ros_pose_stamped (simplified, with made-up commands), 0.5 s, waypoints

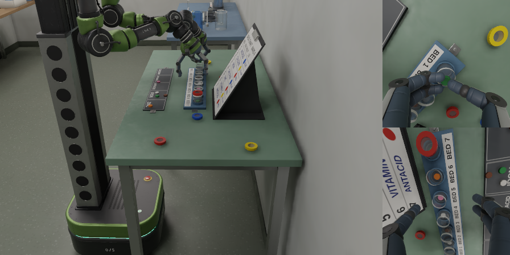R 430 3 107, 6 -1 -100, -100 5 -6, 99, tips 0 -59 146, 12 57 147, -12 58 147. L 455 280 62, 5 3 -100, 81 58 6, 5, tips 0 11 129, 12 -11 131, -12 -12 131. Base. Camera 500 -1462 655, -5 87 -49, 100 4 -2
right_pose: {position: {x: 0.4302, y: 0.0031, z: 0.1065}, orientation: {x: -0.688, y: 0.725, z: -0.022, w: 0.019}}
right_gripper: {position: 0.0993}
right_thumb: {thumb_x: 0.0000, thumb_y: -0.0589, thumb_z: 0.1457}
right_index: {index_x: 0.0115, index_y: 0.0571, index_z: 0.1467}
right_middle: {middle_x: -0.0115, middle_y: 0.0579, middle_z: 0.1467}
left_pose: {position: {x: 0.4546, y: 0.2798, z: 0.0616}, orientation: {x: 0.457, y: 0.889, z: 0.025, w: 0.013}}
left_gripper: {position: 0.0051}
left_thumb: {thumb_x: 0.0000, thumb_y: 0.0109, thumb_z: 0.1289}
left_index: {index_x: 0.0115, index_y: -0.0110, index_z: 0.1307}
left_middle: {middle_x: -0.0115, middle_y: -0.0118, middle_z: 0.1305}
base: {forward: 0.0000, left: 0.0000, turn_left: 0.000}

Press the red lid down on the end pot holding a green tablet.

right_pose: {position: {x: 0.3976, y: 0.0769, z: 0.0808}, orientation: {x: -0.737, y: 0.676, z: -0.016, w: 0.019}}
right_gripper: {position: 0.1000}
right_thumb: {thumb_x: 0.0000, thumb_y: -0.0587, thumb_z: 0.1456}
right_index: {index_x: 0.0115, index_y: 0.0576, index_z: 0.1467}
right_middle: {middle_x: -0.0115, middle_y: 0.0584, middle_z: 0.1467}
left_pose: {position: {x: 0.4544, y: 0.2802, z: 0.0615}, orientation: {x: 0.457, y: 0.889, z: 0.025, w: 0.013}}
left_gripper: {position: 0.0000}
left_thumb: {thumb_x: 0.0000, thumb_y: 0.0071, thumb_z: 0.1270}
left_index: {index_x: 0.0115, index_y: -0.0080, index_z: 0.1286}
left_middle: {middle_x: -0.0115, middle_y: -0.0087, middle_z: 0.1287}
base: {forward: 0.0000, left: 0.0001, turn_left: 0.000}
